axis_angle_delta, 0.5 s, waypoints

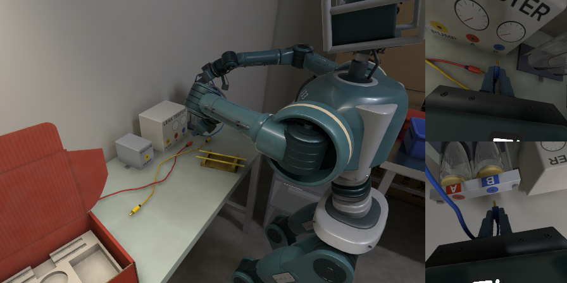R 693 -186 219, 75 9 -65, -15 99 -3, 13. L 598 -64 51, 64 -5 -77, 13 -97 18, 13. Base. Camera -79 718 671, 50 -67 -54, -79 -61 3

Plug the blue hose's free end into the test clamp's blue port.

right position: -0.3 0.0 -1.3; rotation: 0.54 0.16 -0.82 1.0; gripper: 0.0
left position: 1.5 0.5 0.0; gripper: 0.0
base: -0.1 0.0 0.0
